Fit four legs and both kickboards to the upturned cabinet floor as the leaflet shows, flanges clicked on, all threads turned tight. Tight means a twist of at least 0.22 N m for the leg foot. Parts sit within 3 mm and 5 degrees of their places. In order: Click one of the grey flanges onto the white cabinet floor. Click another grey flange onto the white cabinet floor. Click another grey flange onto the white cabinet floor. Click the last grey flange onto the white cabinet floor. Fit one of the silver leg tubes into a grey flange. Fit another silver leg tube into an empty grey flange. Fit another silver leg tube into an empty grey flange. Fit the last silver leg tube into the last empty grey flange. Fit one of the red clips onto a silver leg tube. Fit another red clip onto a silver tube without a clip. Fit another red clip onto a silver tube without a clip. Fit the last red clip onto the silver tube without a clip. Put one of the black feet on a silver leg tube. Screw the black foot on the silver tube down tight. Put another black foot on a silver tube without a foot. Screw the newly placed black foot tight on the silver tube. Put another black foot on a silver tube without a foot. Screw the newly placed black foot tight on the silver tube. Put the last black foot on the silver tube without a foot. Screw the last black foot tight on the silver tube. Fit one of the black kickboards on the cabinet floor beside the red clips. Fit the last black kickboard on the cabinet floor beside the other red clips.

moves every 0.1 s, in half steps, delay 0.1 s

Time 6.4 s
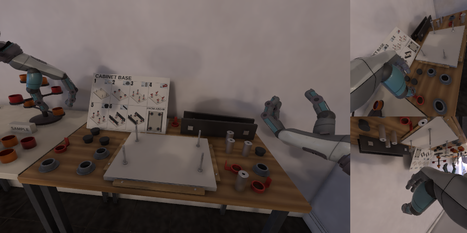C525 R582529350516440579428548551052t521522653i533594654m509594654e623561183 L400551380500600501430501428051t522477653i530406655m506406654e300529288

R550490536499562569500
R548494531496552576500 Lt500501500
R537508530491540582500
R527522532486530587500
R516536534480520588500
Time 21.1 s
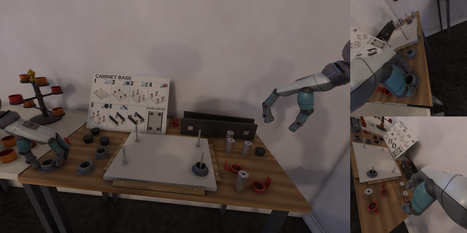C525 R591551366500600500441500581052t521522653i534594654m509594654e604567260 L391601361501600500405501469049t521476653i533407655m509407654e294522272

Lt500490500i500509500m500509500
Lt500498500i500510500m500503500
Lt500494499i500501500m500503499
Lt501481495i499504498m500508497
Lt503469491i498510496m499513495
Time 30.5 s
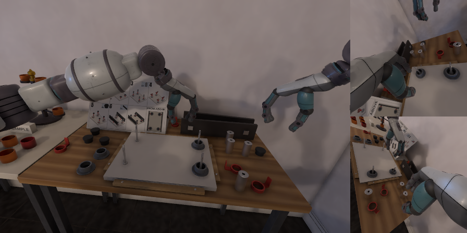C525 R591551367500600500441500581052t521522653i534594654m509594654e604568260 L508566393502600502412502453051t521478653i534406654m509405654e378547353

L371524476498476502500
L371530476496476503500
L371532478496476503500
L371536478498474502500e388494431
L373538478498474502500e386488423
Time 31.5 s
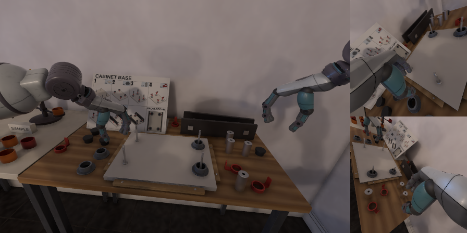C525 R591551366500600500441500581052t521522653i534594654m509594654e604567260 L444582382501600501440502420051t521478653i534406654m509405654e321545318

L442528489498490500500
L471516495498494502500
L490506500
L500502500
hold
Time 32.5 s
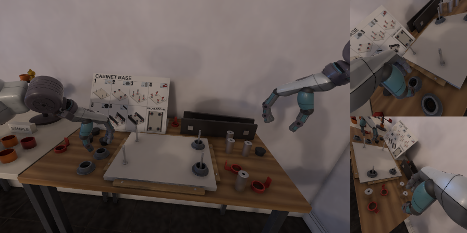C525 R591551366500600500441500581052t521522653i534594654m509594654e604567260 L431593380501600500447500415052t521478653i534406654m509405654e312542307

L500540500t500497500m500501500
L500530500t500492499i499503500m500504499
L500518500t500499500i500500501m500501500
L500506500t500502500
Lt500504501i501500500
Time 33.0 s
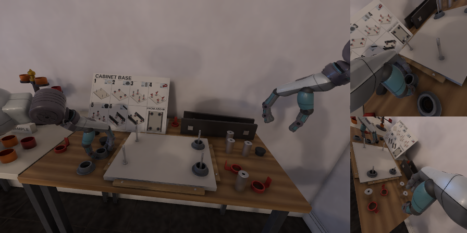C525 R591551366500600500441500581052t521522653i534594654m509594654e604567260 L431601380501600500447500415045t521473653i533407655m509408654e312544307

Lt500500501i500503499m500501500
Lt500495500i500506499m500505500
Lt500492500i500509500m500508500
Lt500490500i500510500m500510500
Lt500495499i500499500m500502499
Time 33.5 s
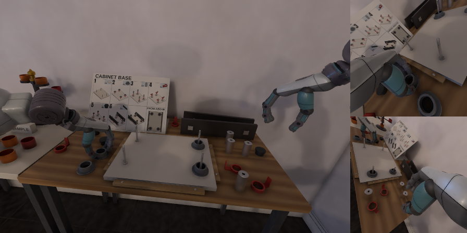C525 R591551366500600500441500581052t521522653i534594654m509594654e604567260 L431600380501600500447501415039t521472654i534414655m509411655e312544307

Lt501493498m499502498
Li499498499
Lt500491499i499507499m500506499
Lt500491499i499509499m500507499
Lt500490498
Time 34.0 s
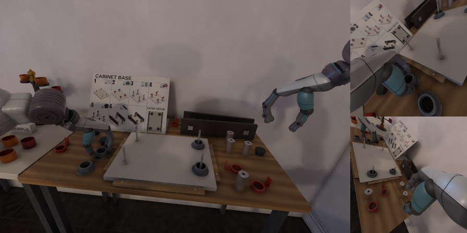C525 R591551366500600500441500581052t521522653i534594654m509594654e604567260 L430600380501600500447501415036t522469653i533413654m509414654e312544307

Lt501488498
Lt501487497i499508498
L502490502t501486497m500506498
L504468501e503488506
L511442508500504500500t501484496i499509498m500507498
L525422518500508500500
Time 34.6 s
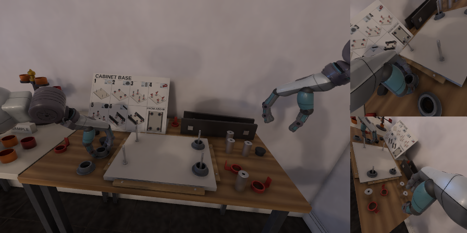C525 R591551367500600500441500581052t521522653i534594654m509594654e604567260 L431598380501600500447501415035t521469653i533414654m509415654e312544307

L544416531500514500500t501482496i499510498
L562420543500518500500
L575430553500522500500t501481496i499511498m500509498
L582442558500526500500t502480495m500509497e580506580
L582456558500526500500t502479495i498512497m500510497e579504574
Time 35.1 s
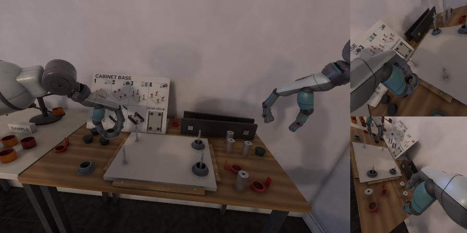C525 R591551366501600500441500581052t521522653i534594654m509594654e604567260 L443579388501600500437501422034t521469653i534414655m509415654e322544320

L580470554500524500500t502478494e578504567
L568484546500520500500t502477494i498512497
L550494534502516500500t502476494i499513497m499510497
L528502522502510500500t502475493m499511496
L511502508i498514496
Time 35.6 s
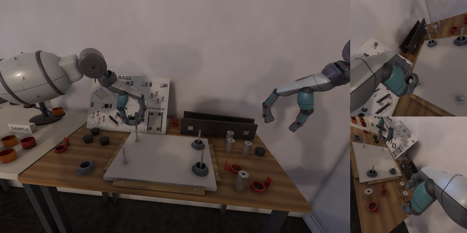C525 R591552367501600500441500581052t521522653i534594654m509594654e604567260 L461572401500600499423500436034t521469653i534414655m509415654e341546335

Lt503474492m500512496
hold
Lt503472492i498515496
L500504500
L500518502t504471491i498516496m500513496
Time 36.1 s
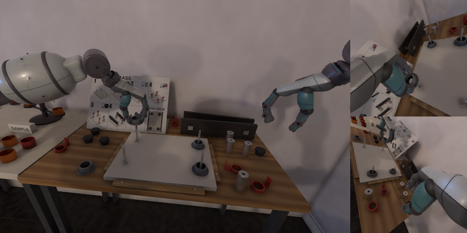C525 R591551366500600500441500581052t521522653i534594654m509594654e604567260 L462572402500600500422500438033t521468653i534414655m509415654e342546336

L500534502t504470490i498517495m500514495
L500554502
L500568502t504468490
L502576502
L500576500e492520491
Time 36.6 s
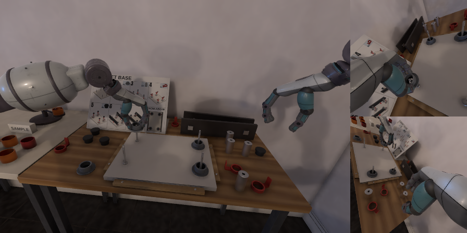C525 R591551366500600500441500581052t521522653i534594654m509594654e604567260 L462582402500600500422500438033t521468653i535414654m509415654e341550335

L500564500
L500548500
L502532500
L500524500
L500526500
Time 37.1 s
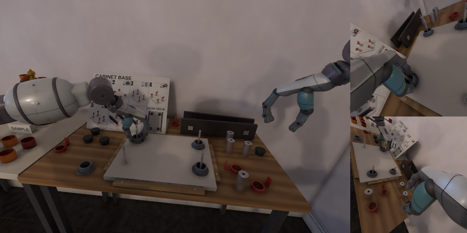C525 R591551366500600500441500581052t521522653i534594654m509594654e604567260 L463596402501600500422501438033t521468653i535415654m509416654e340554334

L500532500
L500532500i497515496m499514495
hold
hold
L500516502
L501504504t503475493i498511498m500511497
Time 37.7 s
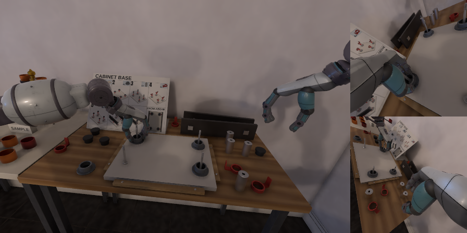C525 R591551366500600500441500581052t521522653i534594654m509594654e604567260 L463596402502600502422503438033t521469653i534415654m508416654e340555333

L503502504t501492498i499504499m500504499
Lt500501500i500499500m500499500
hold
Lt500499500i500498500m500498500
Lt500499500i500498500
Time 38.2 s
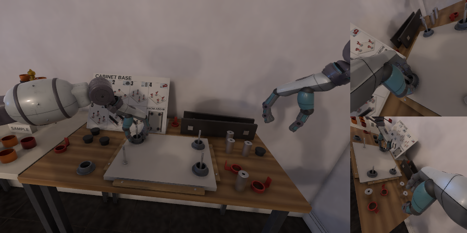C525 R591551366500600500441500581052t521522653i534594654m509594654e604567260 L463596402501600500422501438037t520472653i534415654m508415654e341555334

Lt500501499i500496500m500496500
Lt500505499i500494500m500492500
Lt501505500m501491501
Lt501503500m501492501
Lt501500500i499500500m501497501
Lt500499500m500501500
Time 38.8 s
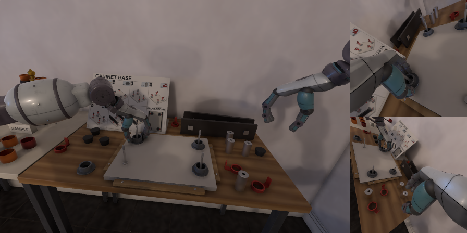C525 R591551366500600500441500581052t521522653i534594654m509594654e604567260 L463596402500600500422500438050t521477653i534408654m509406654e341555334

Lm500503500
hold
hold
L500472500
L500442500
L500408500e504464510
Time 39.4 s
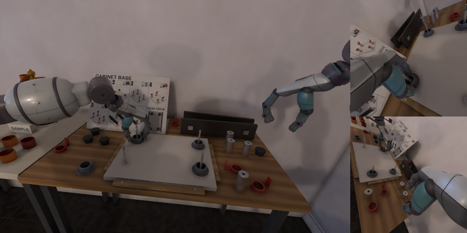C525 R591552367500600500441500581052t521522653i534594654m509594654e604567260 L463593403500600500422501438047t521476653i533408654m509408654e341555334

L497394494t500502500i500498500m500497500e504458510
L485384482500506500500e492456501
L468398463500514500500e476462488
L443442436500522500500e445476462
L424488415498530500500e419486438
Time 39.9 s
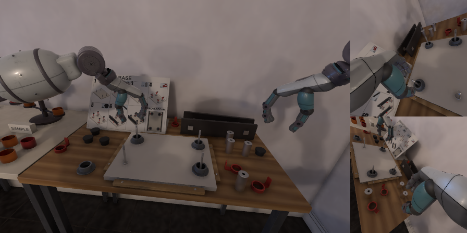C525 R591552367500600500441500581052t521522653i534594654m509594654e604567260 L459568397501600501418501443051t521478653i533406654m509406654e339545334

L416524404498534500500e406492420
L416540404498534500500e409490413
L420554407498532500500e414486408
L423560411498532500500
L428562416498530500500
